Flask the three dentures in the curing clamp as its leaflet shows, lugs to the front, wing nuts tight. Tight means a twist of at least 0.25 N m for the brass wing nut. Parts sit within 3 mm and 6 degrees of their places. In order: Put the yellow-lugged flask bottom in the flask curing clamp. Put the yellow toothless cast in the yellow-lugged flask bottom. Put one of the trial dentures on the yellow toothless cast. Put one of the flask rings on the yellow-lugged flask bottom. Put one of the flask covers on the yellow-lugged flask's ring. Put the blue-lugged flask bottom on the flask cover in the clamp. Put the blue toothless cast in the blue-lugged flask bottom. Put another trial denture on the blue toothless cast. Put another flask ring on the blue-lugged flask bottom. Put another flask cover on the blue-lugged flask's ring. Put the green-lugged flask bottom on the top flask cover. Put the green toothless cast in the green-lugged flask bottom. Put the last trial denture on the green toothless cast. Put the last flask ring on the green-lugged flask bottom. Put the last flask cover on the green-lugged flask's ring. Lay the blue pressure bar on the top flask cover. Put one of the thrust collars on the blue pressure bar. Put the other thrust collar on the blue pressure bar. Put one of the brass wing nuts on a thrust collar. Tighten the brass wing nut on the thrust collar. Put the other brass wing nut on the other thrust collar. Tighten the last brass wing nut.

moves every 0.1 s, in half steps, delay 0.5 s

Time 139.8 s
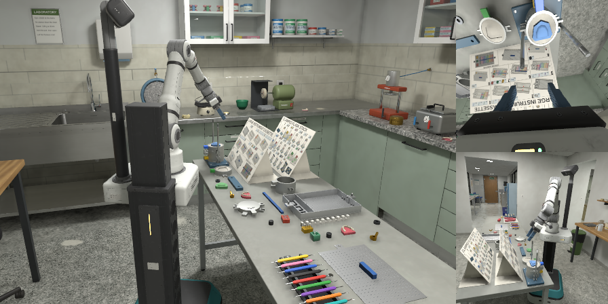C518 R500604748550586508486499599066e449508665

R570524392499522504500
R570526392497522503500
R570528392497524503500
R570530392497524501500
R568532391497524501500
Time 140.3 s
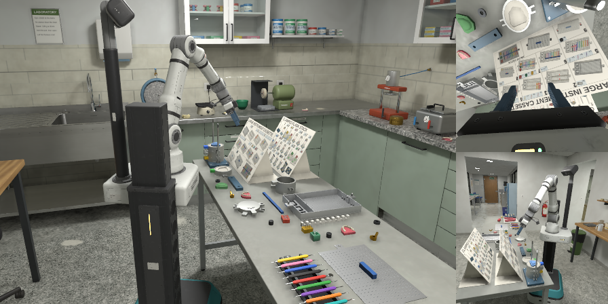C518 R521607719545589498508499600066e456504653

R563528398497522501500
R539518435497514501500
R513506477
hold
hold
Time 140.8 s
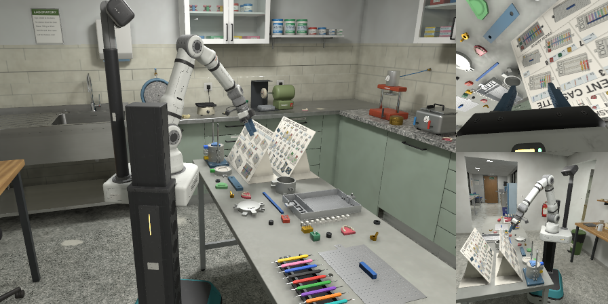C518 R540615690541590487529500596066e464504647

R502500501
hold
R501500503
hold
hold
